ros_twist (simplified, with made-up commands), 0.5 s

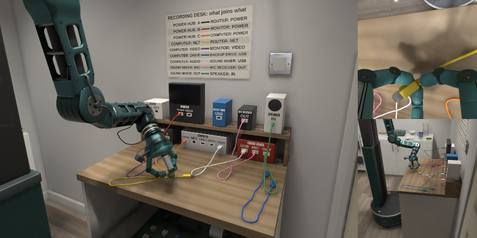R 360 -97 31, 12 -27 -96, 59 79 -15, 13, tips 0 -16 136, 12 7 133, -13 7 136. Base. Camera -258 -480 430, 85 46 -26, 47 -88 -2

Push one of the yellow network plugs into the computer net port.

twist: {linear: {x: -0.001, y: 0.000, z: 0.004}, angular: {x: 0.00, y: 0.00, z: 0.00}}
gripper: {position: 0.000}
thumb: {thumb_x: 0.000, thumb_y: 0.000, thumb_z: 0.000}
index: {index_x: 0.000, index_y: 0.000, index_z: 0.000}
middle: {middle_x: 0.000, middle_y: 0.000, middle_z: 0.000}
cmd_vel: {linear: {x: 0.000, y: 0.000}, angular: {z: 0.000}}
